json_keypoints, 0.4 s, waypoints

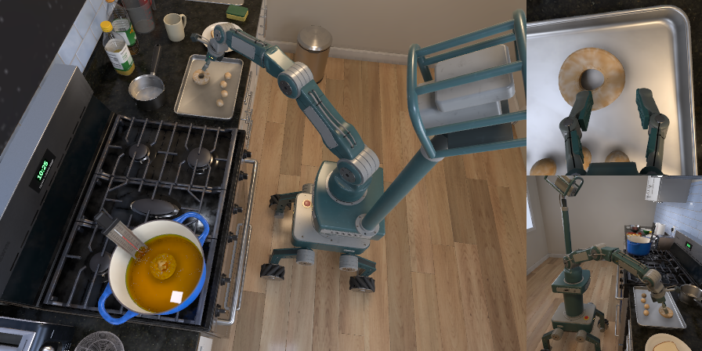R 657 -425 971, 49 -3 -87, -6 -100 0, 40. Base. Camera 299 620 2052, 4 -45 -89, -99 -13 2
{"arm": {"points": [598.8, -421.9, 1075.7, 659.1, -395.0, 971.1, 655.7, -455.3, 971.0]}, "base": [0.0, 0.0, 0.000]}

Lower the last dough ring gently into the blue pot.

{"arm": {"points": [612.7, -422.0, 1034.0, 673.3, -395.2, 929.5, 669.9, -455.4, 929.5]}, "base": [0.1, 0.1, 0.000]}
